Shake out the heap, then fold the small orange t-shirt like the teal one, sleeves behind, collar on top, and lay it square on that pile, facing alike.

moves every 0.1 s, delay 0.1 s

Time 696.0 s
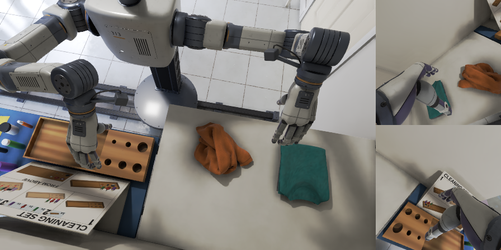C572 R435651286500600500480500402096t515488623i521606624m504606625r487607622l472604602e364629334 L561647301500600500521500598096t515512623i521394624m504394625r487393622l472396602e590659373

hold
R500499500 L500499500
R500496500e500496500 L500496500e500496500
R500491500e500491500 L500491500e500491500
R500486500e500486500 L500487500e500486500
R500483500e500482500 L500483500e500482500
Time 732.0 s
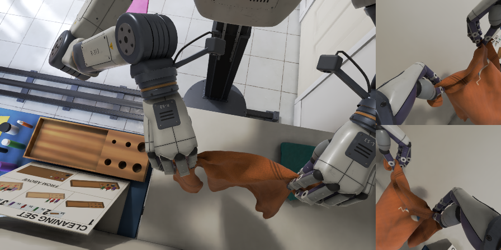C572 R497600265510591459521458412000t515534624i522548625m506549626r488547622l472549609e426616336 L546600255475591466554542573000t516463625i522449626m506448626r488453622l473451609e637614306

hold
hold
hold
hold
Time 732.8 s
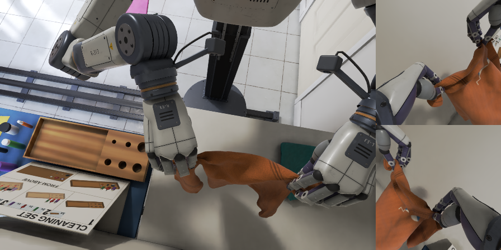C572 R497600265510591459521458412000t515534624i522548625m506549626r488547622l472549609e426616336 L546600255475591466554542573000t516463625i522449626m506448626r488453622l473451609e637614306

hold
hold
hold
hold
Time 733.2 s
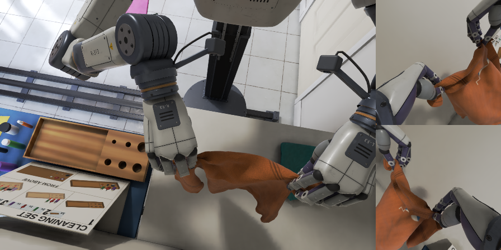C572 R497600265510591459521458412000t515534624i522548625m506549626r488547622l472549609e426616336 L546600255475591466554542573000t516463625i522449626m506448626r488453622l473451609e637614306

hold
hold
hold
hold
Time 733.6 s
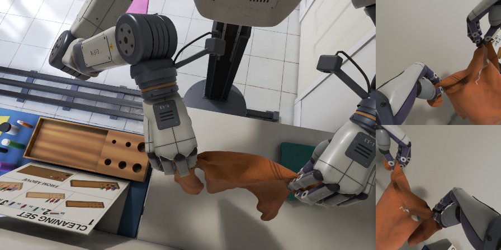C572 R497600265510591459521458412000t515534624i522548625m506549626r488547622l472549609e426616336 L546600255475591466554542573000t516463625i522449626m506448626r488453622l473451609e637614306

hold
hold
hold
hold
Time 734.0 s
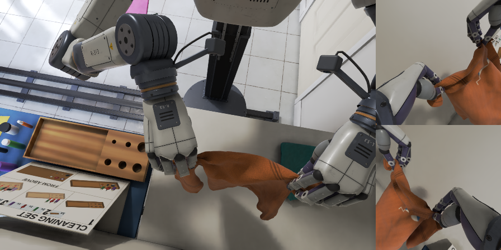C572 R497600265510591459521458412000t515534624i522548625m506549626r488547622l472549609e426616336 L546600255475591466554542573000t516463625i522449626m506448626r488453622l473451609e637614306

hold
hold
hold
hold
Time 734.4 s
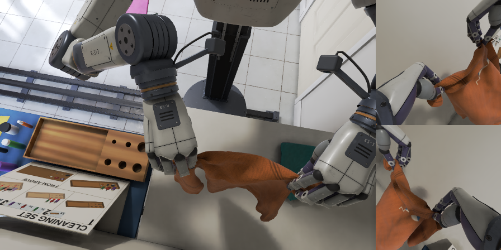C572 R497600265510591459521458412000t515534624i522548625m506549626r488547622l472549609e426616336 L546600255475591466554542573000t516463625i522449626m506448626r488453622l473451609e637614306

hold
hold
hold
hold
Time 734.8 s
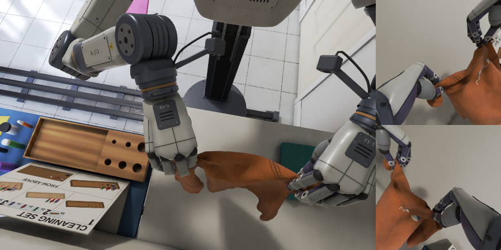C572 R497600265510591459521458412000t515534624i522548625m506549626r488547622l472549609e426616336 L546600255475591466554542573000t516463625i522449626m506448626r488453622l473451609e637614306

hold
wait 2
R499502492 L500503491
R499505482 L499506481
R498509471 L499512469
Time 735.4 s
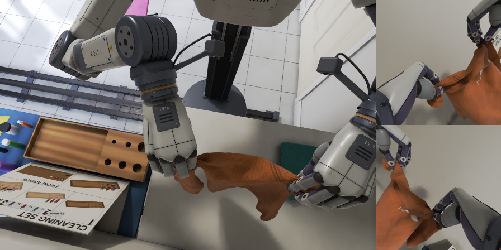C572 R497601262510591459521458412000t515534624i522548625m506549626r488547622l472549609e427616335 L546601252475591466554542573000t516463625i522449626m506448626r488453622l473451609e637615305

R498512465e507500494 L499516463
R498515462500501500500e507501494 L499522460
R499518463 L499524461
R500520468 L500527464
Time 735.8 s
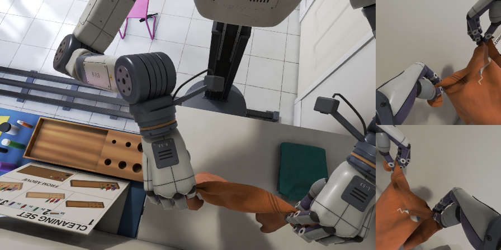C572 R496607248509591460521458411000t515534624i522548625m506549626r488547622l472549609e430617333 L545609237475591467555542573000t516463625i522449626m506448626r488453622l473451609e633617304

R502522474 L500529469
R503524480 L501532476
R504526486 L502534481500500500500
R505529490501500500500 L503538484500500499500
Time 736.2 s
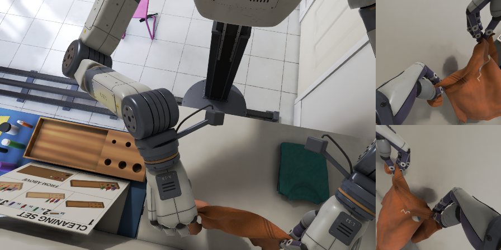C572 R497616239509591459521458411000t515534624i522548625m506549626r488547622l472549609e434620332 L545621226475591467555542573000t516463625i522449626m506448626r488453622l473451609e631621305

R507532492502500500500 L502543486501500499500
R507534493503500501500 L502545489502500498500
R507535495503500501500 L503545492503500498500
R506536500504500501500 L504542498503500498500
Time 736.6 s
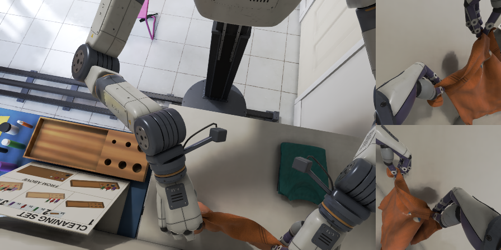C572 R499629237509592463521462410000t515534624i522548625m506549626r488547622l472549609e437625333 L546638222477592469556538574000t516463625i522449626m506448626r488453622l473451609e629626308

R506535505504501501500 L504539504503499498500
R506535513504501501500 L505536511503499497500
R507535519504501501500e500514513 L506534518504499497500
R508536526505502501500e499515515 L507533524504498497500
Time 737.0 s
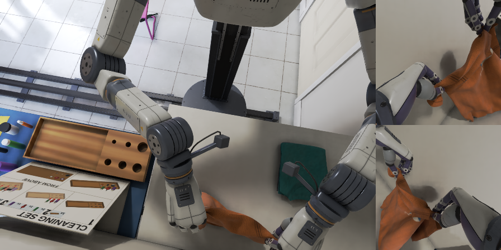C572 R502643241507594468521467408000t515534624i522548625m506549626r488547622l472549609e439631337 L548653225480594474556533576000t516463625i522449626m506448626r488453622l473451609e630630312

R509535530505502501500 L508532527504498497500
R510535533506502501500 L509532530504498496500
R509535534506502501500 L509531531505498496500
R510535534506502501500 L508531531505498497500
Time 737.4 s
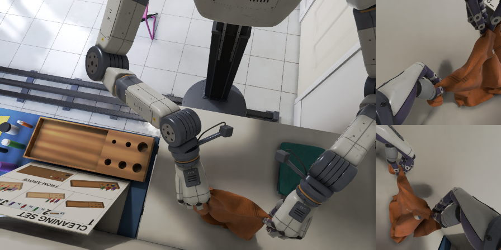C572 R505657253505597475518474405000t515534624i522548625m506549626r488547622l472549609e439638344 L552666237486597479555526579000t516463625i522449626m506448626r488453622l473451609e635635320

R509535533505502501500 L508530529505498497500
R509534530505501501500 L508530527505499497500e510504516
R509534529505501501500 L508529525504499497500
R509533528505501501500 L508529523504499497500
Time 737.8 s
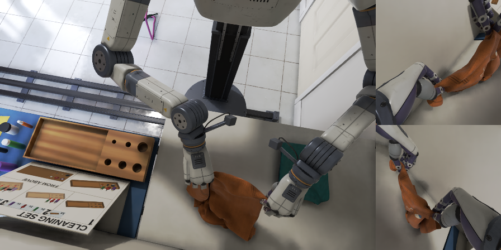C572 R509671266504598481517481403000t515534624i522548625m506549626r488547622l472549609e440644352 L555678248490598484555519582000t516463625i522449626m506448626r488453622l473451609e638637327

R510534529505501501500 L508529524504499497500
R509533529505501501500e504511516 L507528524504499498500
R509532529505501501500e503510516 L507527524504499498500
R509532530505501501500e504510517 L508527524504499497500
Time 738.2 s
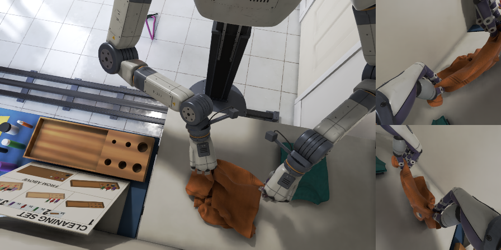C572 R513684278502599488515488402000t515534624i522548625m506549626r488547622l472549609e442649359 L559689258493599489554513583000t516463625i522449626m506448626r488453622l473451609e641640333

R509531531505501501500e505511519 L508526525504499497500
R509530531504501501500e505510520 L508525527504499498500
R509530532504501501500e505510520 L507525528504499498500
R509529533504500500500e504509521 L507524529503500498500
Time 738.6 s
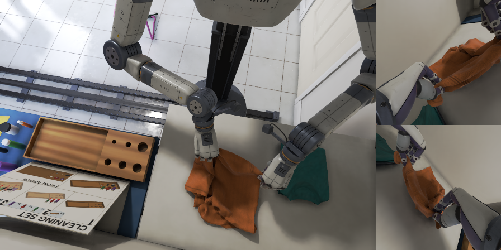C572 R516696290501600494514493401000t515534624i522548625m506549626r488547622l472549609e444653366 L562699268496600494553507585000t516463625i522449626m506449626r488453622l473451609e643641340

R509527534504500500500e504508521 L506523530503500498500
R509526535e504507522 L507522532503500498500
R509525535502500501500 L506521533
R508523535503500501500 L507519533502500499500
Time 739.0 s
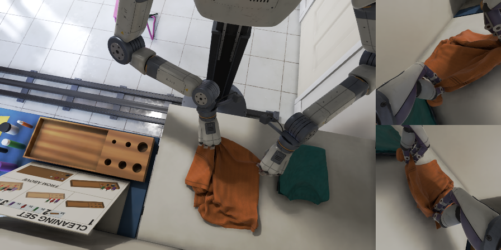C572 R520707304500600497514497401000t515534624i522548625m506549626r488547622l472549609e446656375 L564708281499600498553502585000t516463625i522449626m506449626r488453622l473451609e645642348

R508520532 L506517532502500499500
R507516527502500500500 L506513526502500499500
R505512520 L504510519
R503506511 L502505510
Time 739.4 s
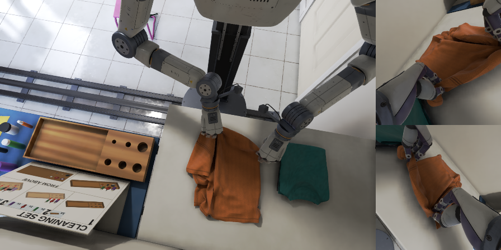C572 R522713315500600500514500401000t515534624i522548625m506549626r488547622l472549609e447658382 L567713291500600500553500585000t516463625i522449626m506449626r488453622l473451609e647642355

R501503504
hold
hold
hold
hold
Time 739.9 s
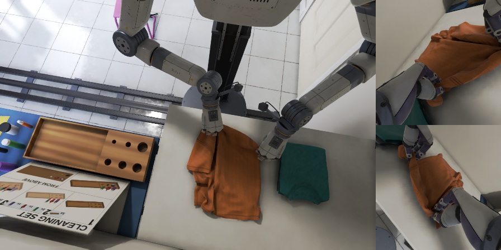C572 R523714316500600500514500401000t515534624i522548625m506549626r488547622l472549609e447658383 L567714292500600500553500585000t516463625i522449626m506449626r488453622l473451609e647642356

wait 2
Rt504532485i497483491m499491494r500502500l499502500
Rt502515494i499502500m499505499r499511501l497510501
Rt500493500i500518501m499517500r499520501l498520501
Rt500484501i500522501m500521500r500521500l500521500
Rt500478501i499521499m501517499
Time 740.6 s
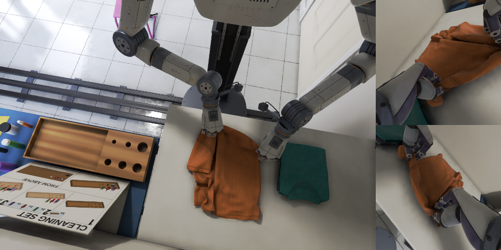C572 R523714316500600500514500401008t515536623i521558626m504559626r487561623l470563610e447658383 L567714292500600500553500585000t516463625i522449626m506449626r488453622l473451609e647642356

Rt500487501i499513499m501512500r501509499l501508499
Rt500496500i500505499r500506499l502506499
Ri500501500m500503500
hold
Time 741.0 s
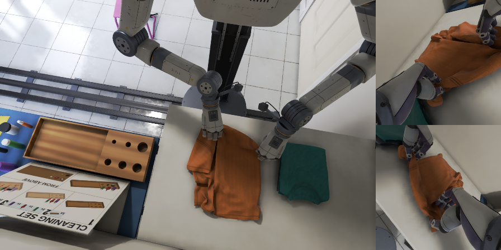C572 R523714316500600500514500401041t515518624i521575625m504574626r487574622l472575609e447658383 L567714292500600500553500585000t516463625i522449626m506449626r488453622l473451609e647642356

Rl500501500
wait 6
R500495501 L500496500
R500490501500499500500 L500491500501500499500
R500483501500498500500 L499485499502500498500
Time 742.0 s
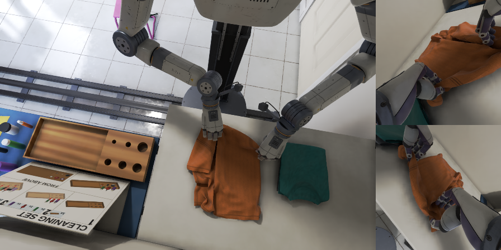C572 R523713316500600500514500401040t515519624i521575625m504574625r487575621l472577609e447658383 L567713292500600500553500585000t516463625i522449626m506449626r488453622l473451609e648642355

R500480500500496500500e492496493 L498483499502500498500
R499478500500494500500e489494491 L499483498503500498500
R499478500500493500500e488493490 L499485497503500498500
R498479501500491500500 L499489496504500498500
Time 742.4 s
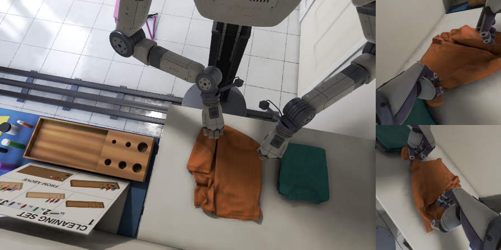C572 R523705316500600500520500402040t515519624i521575625m504574625r487575621l472577609e443656380 L567707292503600503553496585000t516463625i522449626m506449626r488453622l473451609e648640352

R497480500500490500500 L498494495504500498500
R494481498500487500500 L499498492504500498500
R491482495500484500500 L499500488505500497500
R487484493500482500500 L498500485505500497500
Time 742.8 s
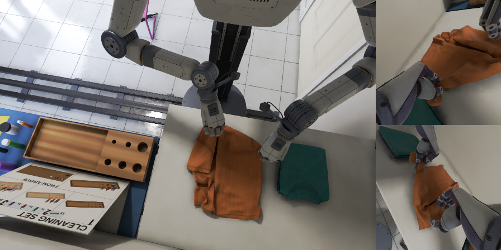C572 R521697316500600500535500406040t515519624i521575625m504574625r487575621l472577609e436651376 L566704290506599508553490584000t516463625i522449626m506449626r488453622l473451609e647641347

R485486492500480500500 L498500483505500497500
R485490492501480500500 L498500483503500498500
R487494492501480500500 L499500484502500499500
R488498492501481500500 L499503485
